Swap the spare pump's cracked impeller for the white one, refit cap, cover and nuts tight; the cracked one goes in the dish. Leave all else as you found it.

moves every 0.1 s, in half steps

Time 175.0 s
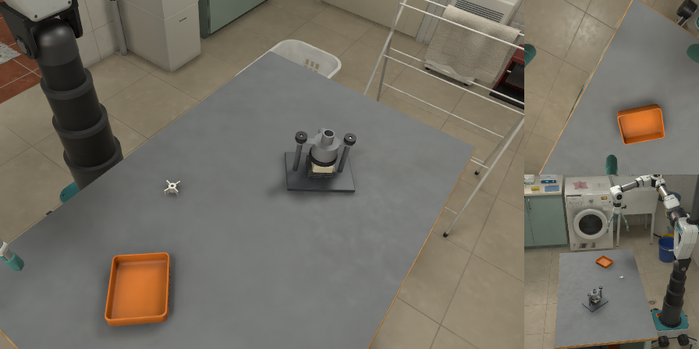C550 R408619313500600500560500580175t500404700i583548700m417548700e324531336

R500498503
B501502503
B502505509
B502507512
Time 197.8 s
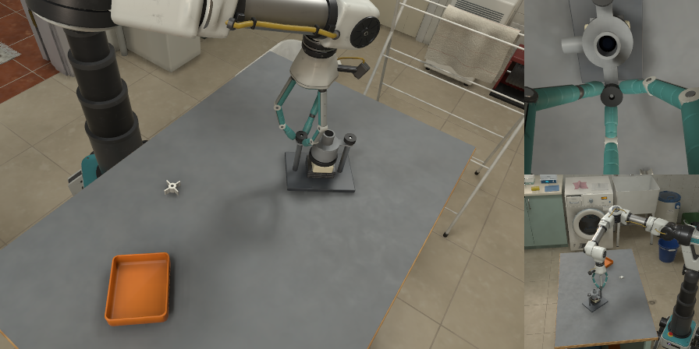C550 R530648401500600500453500412020t500484699i514508700m486508700e454551360

R497496503501352499500
R497496503500352500500
R499496501500352500500
R497496503500352500500
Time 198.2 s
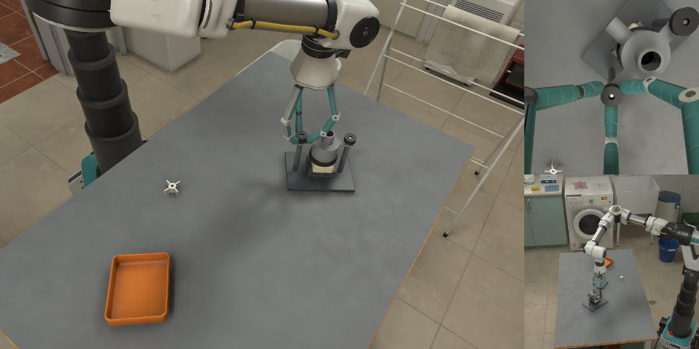C550 R530648401500600500522500402020t500484699i514508700m486508700e454551360

R499496501500352500500
R497496503500352500500
R497496503500352500500
R497496503500352500500
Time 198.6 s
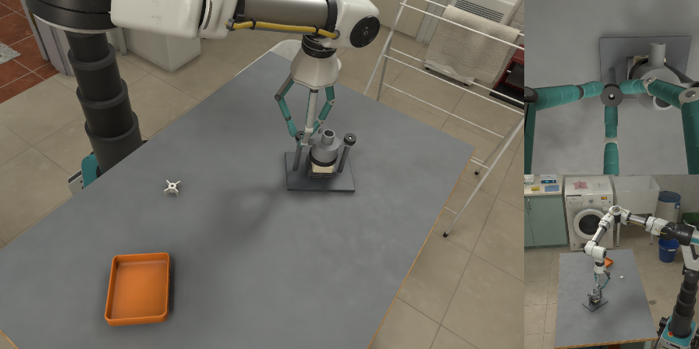C550 R530648401500600500591500459020t500484699i514508700m486508700e454551360

R499496501500360500500
R499496501500398500500
R497498503500442500500i488494496
hold
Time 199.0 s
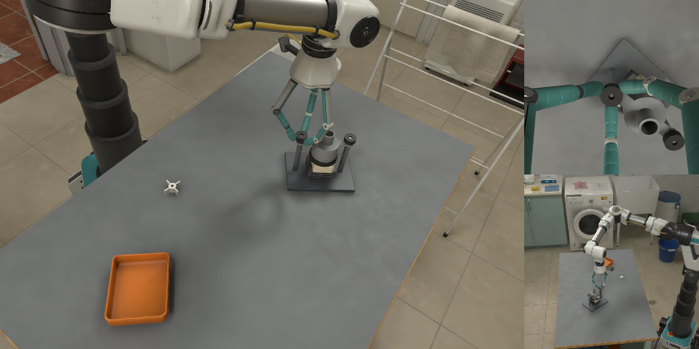C550 R530648401500600500598500520020t500484699i514508700m486508700e454551360

hold
hold
hold
R497496503500502500500t500504499i494497498m507498498
R499496501500506500500t500499500i500500501m501500500
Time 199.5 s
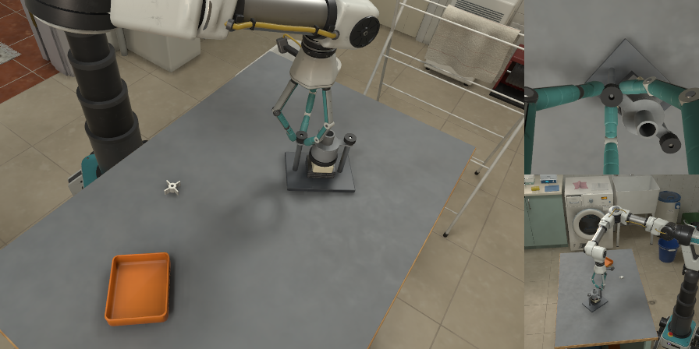C550 R530648401500600500597500523020t500484699i514508700m486508700e454551360

R499496501500520500500i501500500m499500500
R499494501500538500500t500498500i501501500m499501500
R497494503500572500500t500498500i502501500m498501500
R497494503500606500500t500497500i502502500m498501500
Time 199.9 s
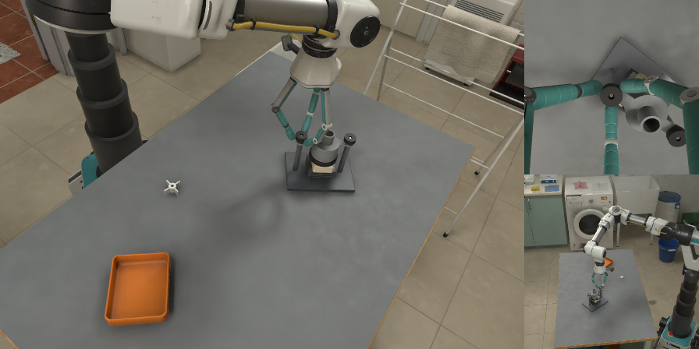C550 R530647401500600500600500505024t500481699i516509700m484509700e454551360

R496496501500630500500m498501500
R497496500500642500500t500499500i502502499m498502499
R499496501500646500500
R499496501499648499500
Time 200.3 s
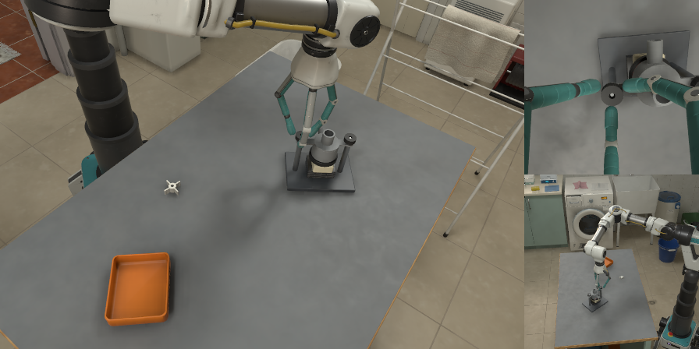C550 R530647401500600500577500436030t500479699i518511699m481510699e454550360

R497498503499648499500t500499500
R497498503500646500500
R497498503501646499500
R499496501501646499500
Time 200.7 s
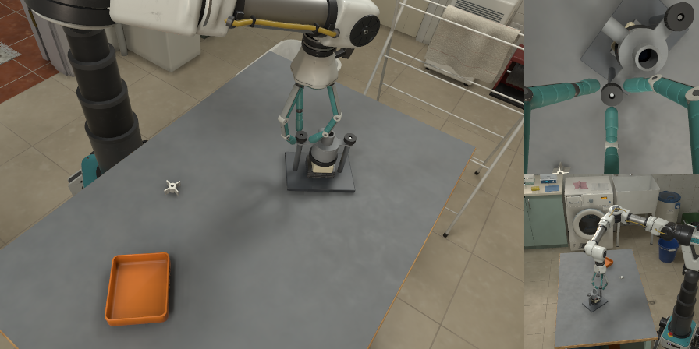C550 R530647401500600500506500400031t500478699i519511699m481511699e454550360

R499496501500648500500
R496496501500648500500
R497498503500648500500
R497498503500646500500
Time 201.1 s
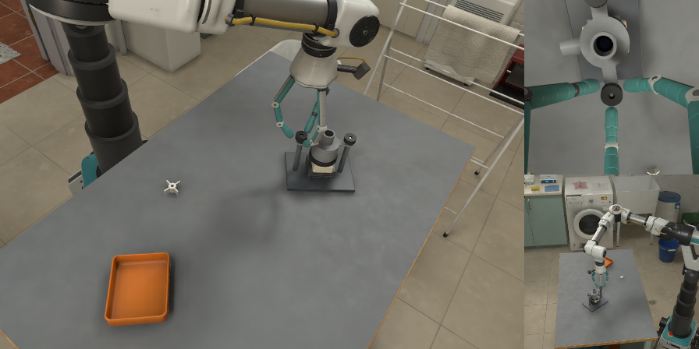C550 R530647401500600500439500421031t500478699i519511699m481511699e454549360

R497498503500646500500
R499496501500648500500e499506499
R499496501500648500500
R499496501500648500500
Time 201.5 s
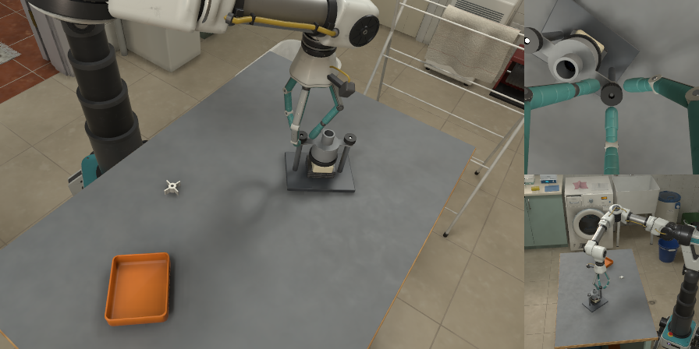C550 R530647401500600500400500500031t500478699i519511699m481511699e454549360

R497498503500646500500
R497498503500646500500
R497498503500646500500
R499498501500648500500
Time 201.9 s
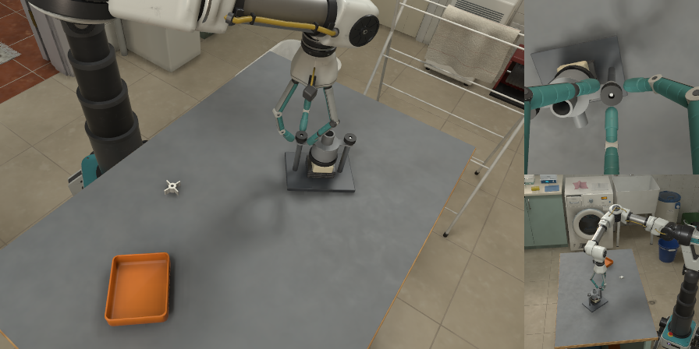C550 R530647401500600500431500573031t500478699i519511699m481511699e454549360

R499500501500648500500
R499500501500640500500
R496500501500602500500
R496498501500558500500
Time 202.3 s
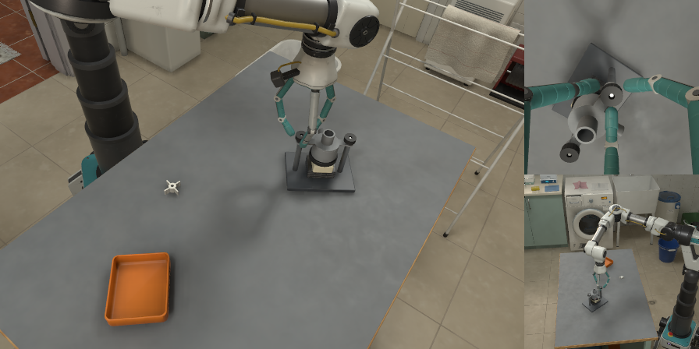C550 R530648401500600500500500600031t500478699i519511699m481511699e454548361

hold
hold
R499498501
hold
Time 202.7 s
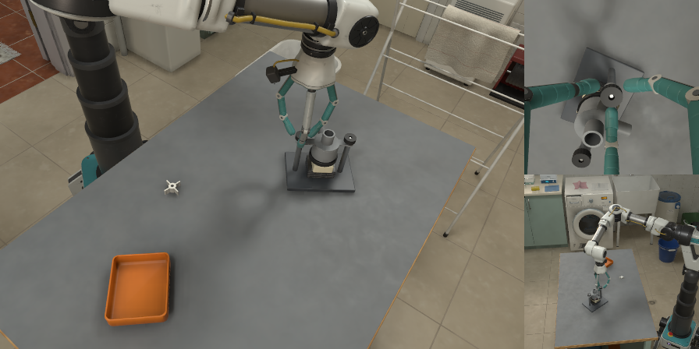C550 R530648401500600500510500599031t500478699i519511699m481511699e454548361

Rt500504500i496498500m504498500
R497498503500498500500
R497496503500496500500t500504500m504498500
R497496503500494500500t500504500i497498500m504498500
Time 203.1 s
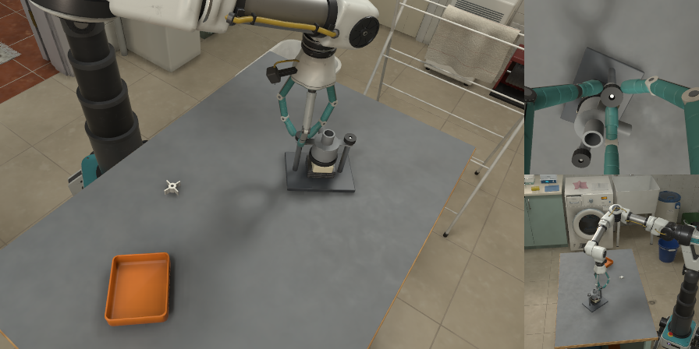C550 R530648401500600500510500600024t500482699i516509699m484509699e454548361

R497496503500488500500t500504500i496498500m500499500
R499498501500478500500t500499500m499500500
R497498503500452500500t500504499i495497498m506497498
R499498501500414500500t500508497i491494496m513494495
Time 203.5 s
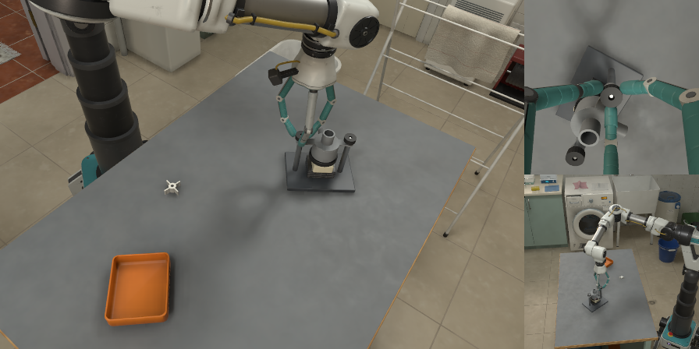C550 R530648401500600500498500600022t500483699i514509700m484509700e455549361

R499498501500382500500t500506498i495496498m510496497
R499496501500362500500t500507498i494495498m510496497
R497496503500356500500t500507498i492493497m511495497
R497496503499354499500t500508497i491493496m511494496
